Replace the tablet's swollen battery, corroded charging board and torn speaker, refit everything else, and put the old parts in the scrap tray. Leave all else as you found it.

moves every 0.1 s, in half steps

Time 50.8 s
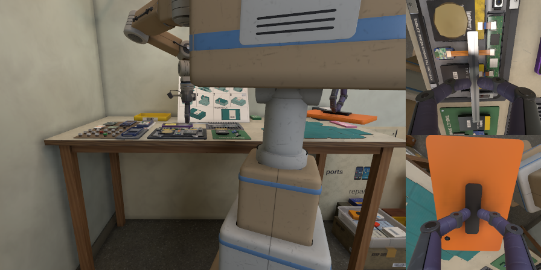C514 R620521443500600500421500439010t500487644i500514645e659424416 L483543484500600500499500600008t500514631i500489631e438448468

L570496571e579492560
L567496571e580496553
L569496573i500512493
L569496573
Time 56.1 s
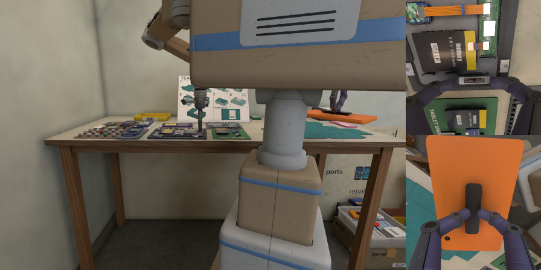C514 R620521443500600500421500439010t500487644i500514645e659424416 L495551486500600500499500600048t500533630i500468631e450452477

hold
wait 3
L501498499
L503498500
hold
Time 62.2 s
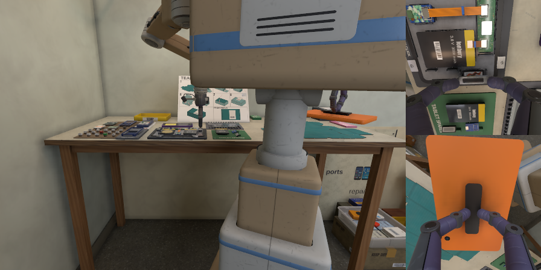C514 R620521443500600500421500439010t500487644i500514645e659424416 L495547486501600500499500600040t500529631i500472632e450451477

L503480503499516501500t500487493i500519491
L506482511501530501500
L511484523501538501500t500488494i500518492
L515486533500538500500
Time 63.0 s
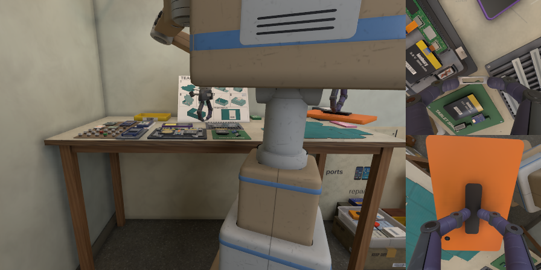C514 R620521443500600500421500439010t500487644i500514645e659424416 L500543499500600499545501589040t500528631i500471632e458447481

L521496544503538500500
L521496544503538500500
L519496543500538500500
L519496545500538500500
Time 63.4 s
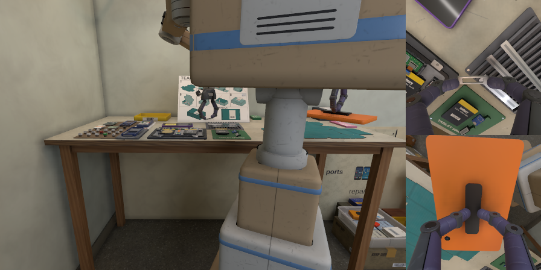C514 R620521443500600500421500439010t500487644i500514645e659424416 L505543510500600499571501571040t500528631i500471632e465446484

L521496547503538500500
L521496544503538500500
L521496544500538500500
L521496544500538500500
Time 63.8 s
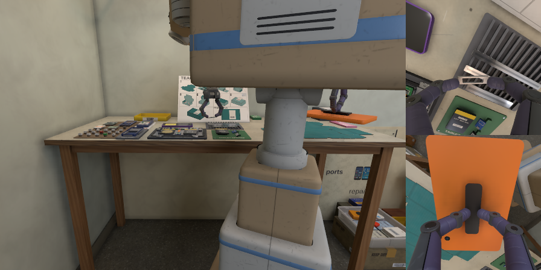C514 R620521443500600500421500439010t500487644i500514645e659424416 L509543519500600499586501551040t500528631i500471632e476446486

L519498543503538500500
L519502545503538500500
L518508541500538500500
L517516537500538500500
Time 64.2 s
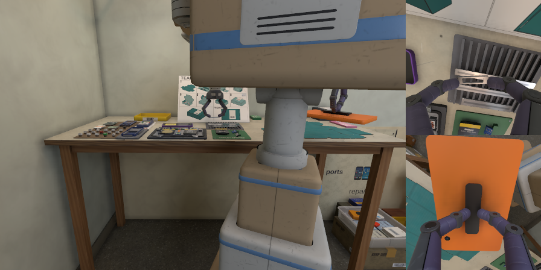C514 R620521443500600500421500439010t500487644i500514645e659424416 L514545530500600499598500521040t500528631i500471632e489448487

L512522527503538500500e562544492
L508526514503536500500e548546489
L503524503503522500500
L500516497
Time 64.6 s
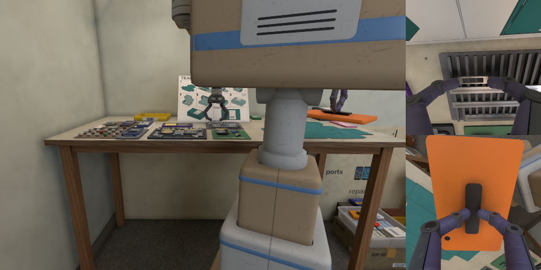C514 R620521443500600500421500439010t500487644i500514645e659424416 L515551534500600500600500501040t500528631i500471632e498456486

L499510496
L499506496
hold
hold
hold
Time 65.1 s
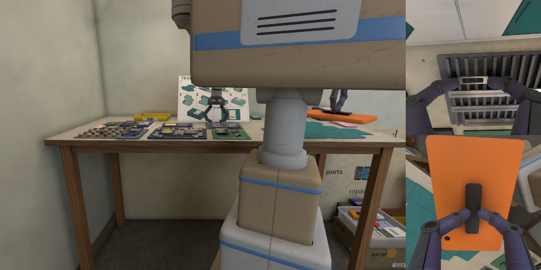C514 R620521443500600500421500439010t500487644i500514645e659424416 L515553534500600500600500501040t500528631i500471632e499458486

hold
hold
L497496491
hold
hold
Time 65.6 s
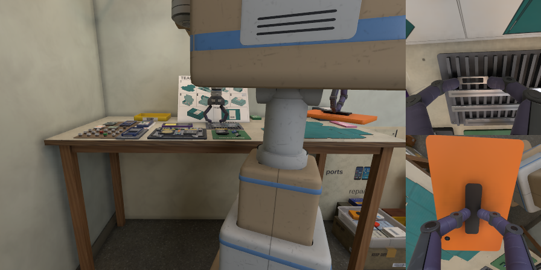C514 R620521443500600500421500439010t500487644i500514645e659424416 L515553534500600500600500501040t500528631i500471632e498457486

L499494493
hold
Lt500492496i500514494
Lt500497499i500505498
Lt500501500i500499500
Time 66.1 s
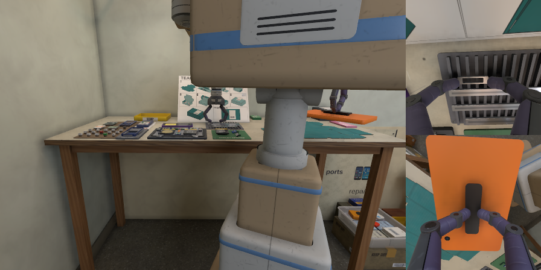C514 R620521443500600500421500439010t500487644i500514645e659424416 L515552534500600500600500501041t500529631i500471632e498457486

L499492496t500503500i500497500
L500488494t500504500i500495500
L499484493i500497500
L497484494
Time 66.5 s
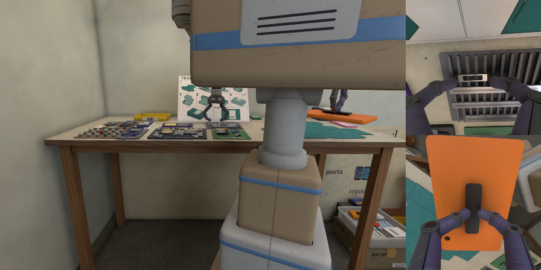C514 R620521443500600500421500439010t500487644i500514645e659424416 L515550534500600500600500501048t500532631i500468631e497455486

L497488494i500500499
L500492494t500500499
hold
hold
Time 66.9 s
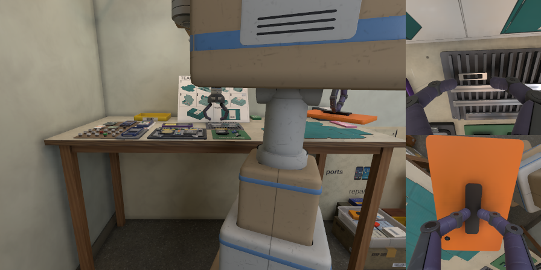C514 R620521443500600500421500439010t500487644i500514645e659424416 L515550534500600500600500501048t500532630i500468631e497455486

L492482486t500496500i500505500
L480470474t500489500i500512500
L462468456i500512500
L450472437t500488500i500512500
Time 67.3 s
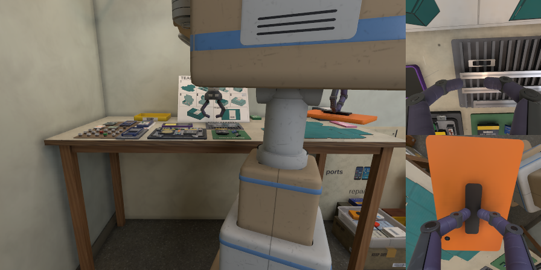C514 R620521443500600500421500439010t500487644i500514645e659424416 L511546529500600501600500501030t500523630i500477631e485449487

L441480429t500492500i500505500
L439490423i500505500
L439496423t500504499i500504498
L437496422497500500500t500501500i500503500
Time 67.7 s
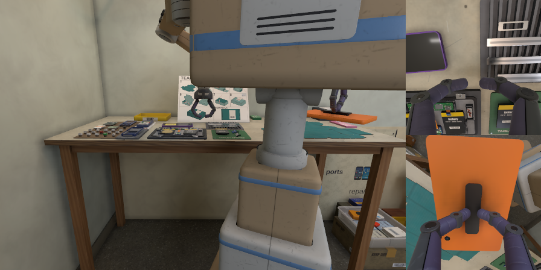C514 R620521443500600500421500439010t500487644i500514645e659424416 L498543514500600501600500501016t500517630i500484630e463445483

L436496420t500500499i500503498
L437496422t500494498i500508497
L439498423t500499500i500502500
L437500424t500496499i500505498
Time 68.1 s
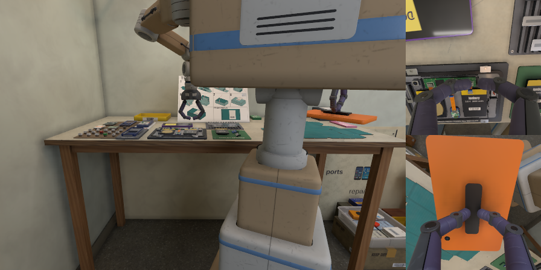C514 R620521443500600500421500439010t500487644i500514645e659424416 L482543496500600501600500501009t500515629i500490629e445445473

L441504429t500500501i500495502
L446510433t500500501
L461514452
L478514471t500501501i500498501
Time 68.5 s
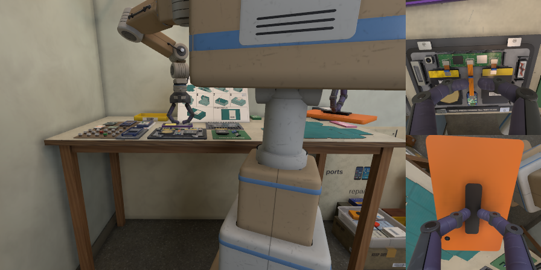C514 R620521443500600500421500439010t500487644i500514645e659424416 L473545485500600500600500501012t500515629i500486630e433448463

L490514484
L497514494
L500512497
L500510497
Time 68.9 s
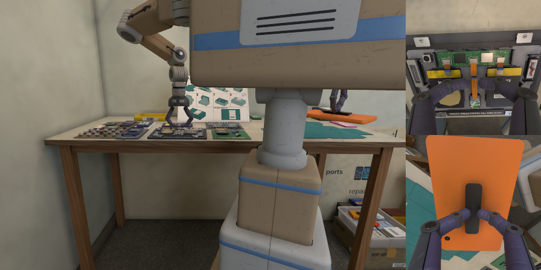C514 R620521443500600500421500439010t500487644i500514645e659424416 L471550483500600500600500501013t500515630i500485630e432449462

L503506497
L501502499
L501500499
hold
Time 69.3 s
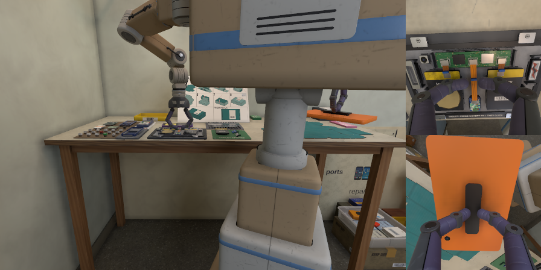C514 R620521443500600500421500439010t500487644i500514645e659424416 L471551483500600500600500501013t500515630i500485630e433449463

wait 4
L503498500
hold
L503496500
hold
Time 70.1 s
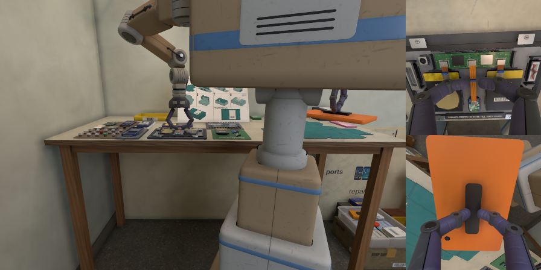C514 R620521443500600500421500439010t500487644i500514645e659424416 L472551483500600500600500501013t500515630i500485630e433449463

hold
Lt500496500i500503500
Lt500494500i500505500
hold
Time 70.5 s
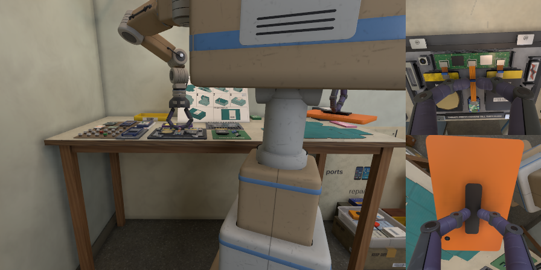C514 R620521443500600500421500439010t500487644i500514645e659424416 L472551483500600500600500501005t500511630i500489630e433449463

Lt500496500i500505500
Lt500497500i500500501
Lt500500499i500503499
L500498497t500495495i500512492
Lt500490491i500519486
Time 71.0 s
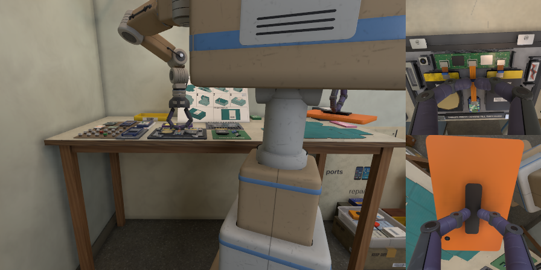C514 R620521443500600500421500439010t500487644i500514645e659424416 L472551483500600500600500501003t500510630i500490631e433449463

Lt500487490i500522484
Lt500486490
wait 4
L500494497
hold
L501492499
L501490499
hold
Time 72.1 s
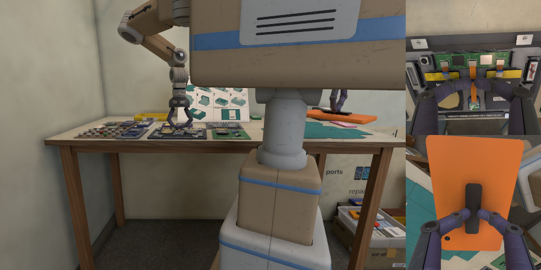C514 R620521443500600500421500439010t500487644i500514645e659424416 L472550484500600500600500501003t500510630i500490631e433449463

L500494497
hold
hold
hold
L501492496t500488492i500520486
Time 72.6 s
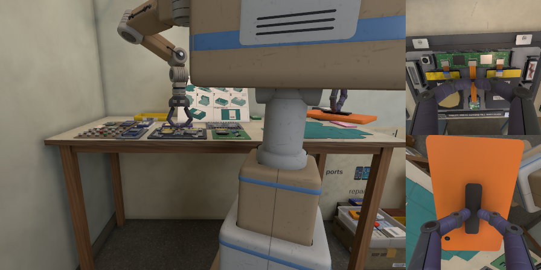C514 R620521443500600500421500439010t500487644i500514645e659424416 L471550484500600500600500501003t500510630i500490631e433449463

L500486497t500490493i500518488
L501482499i500516489
L503480497t500491494i500515490
L514480494t500492495i500514491
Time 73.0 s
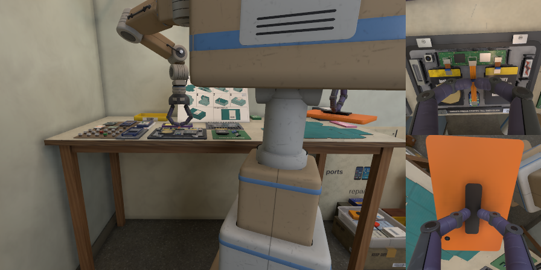C514 R620521443500600500421500439010t500487644i500514645e659424416 L472547483500600500600500501003t500510630i500490631e432448462

L528484492
L554490484i500513492
L574498478i500512492
L565506481
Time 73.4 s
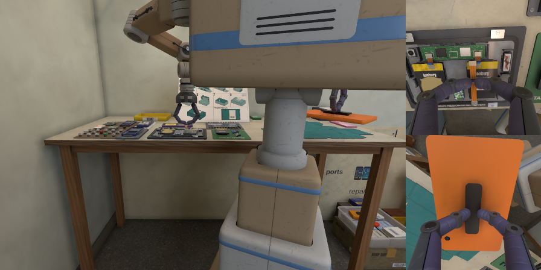C514 R620521443500600500421500439010t500487644i500514645e659424416 L482545481500600500600500501003t500510630i500490631e438448468

L543512486t500493495
L520516492
L504514496
L499510499
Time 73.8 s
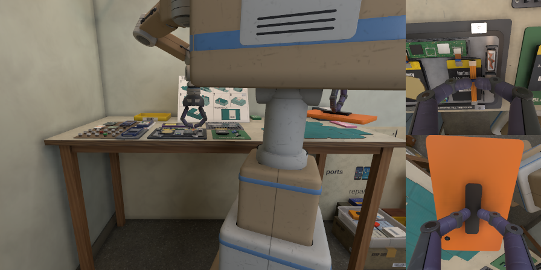C514 R620521443500600500421500439010t500487644i500514645e659424416 L487549479500600500600500501003t500510630i500490631e443450472

L500506497
hold
hold
hold
Lt500496498i500506497
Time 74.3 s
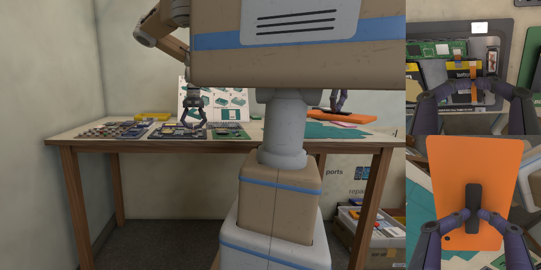C514 R620521443500600500421500439010t500487644i500514645e659424416 L487550479500600500600500501003t500510630i500490631e443450472

L501494499t500500501i500501500
L501492499t500502500i500498500
L500490497t500505499i500495500
L500486497t500505499
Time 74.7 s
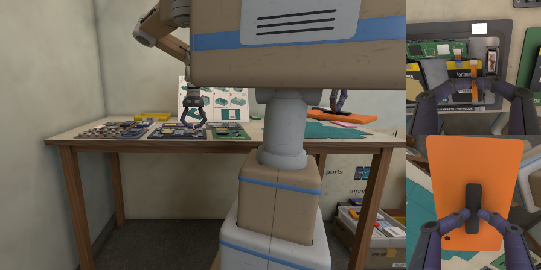C514 R620521443500600500421500439010t500487644i500514645e659424416 L487549479500600500600500501005t500511631i500490631e443450472

L500482497
L493480499
L482478504
L462480510
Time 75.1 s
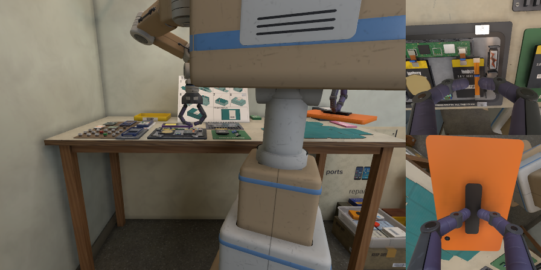C514 R620521443500600500421500439010t500487644i500514645e659424416 L485545480500600500600500501013t500515630i500486631e441448470

L445484512
L433490515
L429496519
L432502519
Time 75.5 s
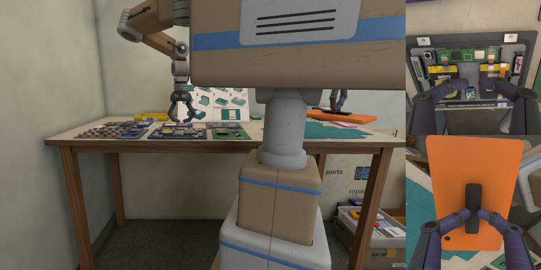C514 R620521443500600500421500439010t500487644i500514645e659424416 L474544483500600500600500501013t500515630i500486631e431448461

L438506516
L456512509
L474514505
L487514501
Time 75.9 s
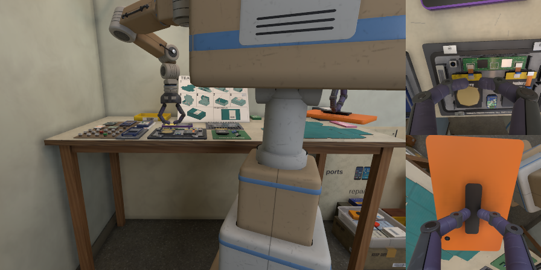C514 R620521443500600500421500439010t500487644i500514645e659424416 L461547487500600500600500501013t500515630i500486631e428449456

L497514500
L500512497
L501510496
L501506496
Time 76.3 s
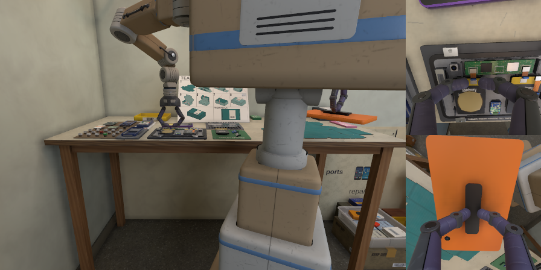C514 R620521443500600500421500439010t500487644i500514645e659424416 L461550487500600500600500501013t500515630i500486631e428450457

L501502499
L501500499
hold
hold
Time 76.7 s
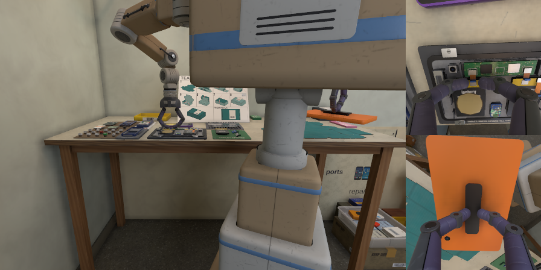C514 R620521443500600500421500439010t500487644i500514645e659424416 L461551487500600500600500501013t500515630i500486631e428450457

hold
Lt500494500i500505500
hold
Lt500495500i500506500
Lt500496500i500506500
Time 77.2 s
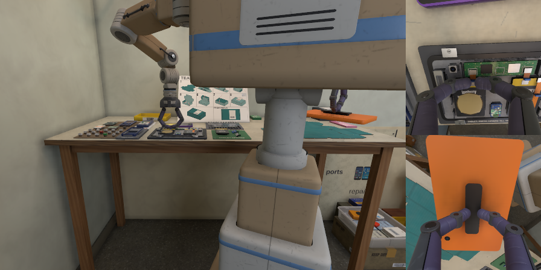C514 R620521443500600500421500439010t500487644i500514645e659424416 L461551487500600500600500501004t500510630i500490632e428450457

Lt500501500i500501499
Lt500498498i500506496
Lt500498497
Lt500497498i500507497
Lt500496498i500508496
hold
Lt500495497i500509495
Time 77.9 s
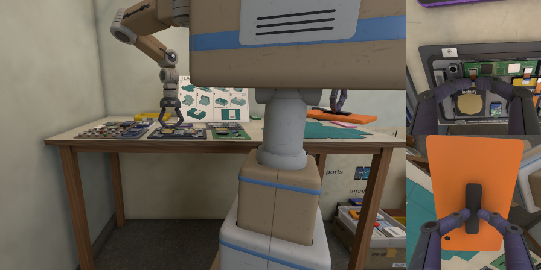C514 R620521443500600500421500439010t500487644i500514645e659424416 L461551487500600500600500501003t500510630i500490631e428450457

Li500510495
Lt500494496i500511494
hold
Lt500493496i500513493
hold
Lt500492495i500514492
L501496496
Lt500491494i500516490
hold
Lt500490493i500517489
hold
Lt500489493i500519488
hold
Lt500488492i500520487
Lt500488491i500521485
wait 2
L500494497t500487490i500523484
hold
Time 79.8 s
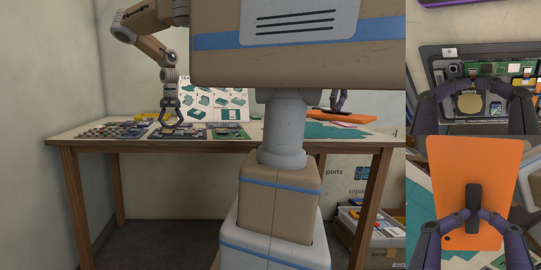C514 R620521443500600500421500439010t500487644i500514645e659424416 L461551487500600500600500501003t500510631i500490632e428450457

L501492496t500486489i500524482
L503490497
hold
L500494497
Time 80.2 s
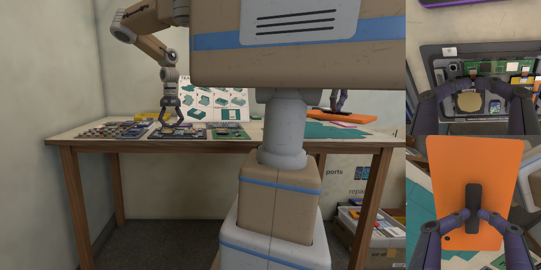C514 R620521443500600500421500439010t500487644i500514645e659424416 L461550487500600500600500501003t500510631i500490632e428450457

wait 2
L501496499
hold
Lt500487490i500522484
L500492497t500488491i500520486
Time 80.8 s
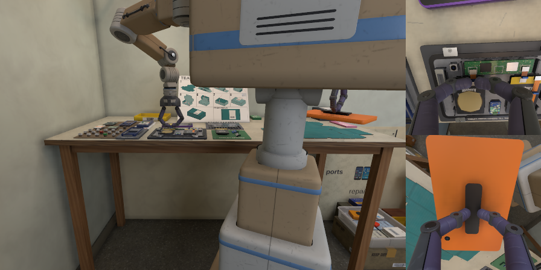C514 R620521443500600500421500439010t500487644i500514645e659424416 L461549487500600500600500501003t500510631i500490632e428450457

L500486497t500490492i500518487
L500482497t500490493i500517489
L503480497t500491494i500515490
L510478490
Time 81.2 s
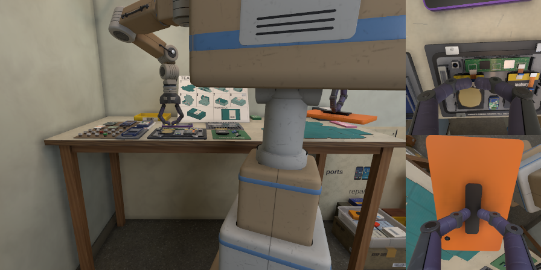C514 R620521443500600500421500439010t500487644i500514645e659424416 L461547487500600500600500501003t500510631i500490632e427449456

L521480479t500492494i500514491
L541484462
L561490448i500513491
L568498441e525496537
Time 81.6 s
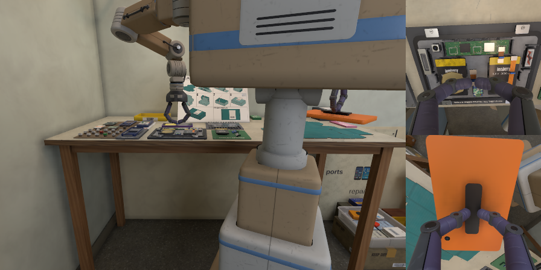C514 R620521443500600500421500439010t500487644i500514645e659424416 L469544480500600500600500501003t500510631i500491632e428449457

L564504443
L550512457
L531518472
L513518485
